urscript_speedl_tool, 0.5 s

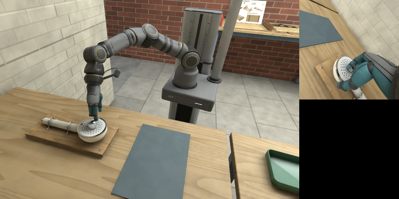R -178 430 487, -1 100 0, -4 0 -100, 28, tips 13 8 105, 14 59 105, 6 37 62. Base. Camera 518, 2 59 81, 100 -3 0

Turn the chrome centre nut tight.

speedl(in_tool([-0.022, 0.024, 0.003, 0.00, 0.00, 0.00]), a=5)
rq_move(138)
set_thumb([0.000, 0.000, 0.000])
set_index([-0.002, 0.021, -0.002])
set_middle([0.000, 0.000, 0.000])
set_base([0.000, 0.000, 0.000])
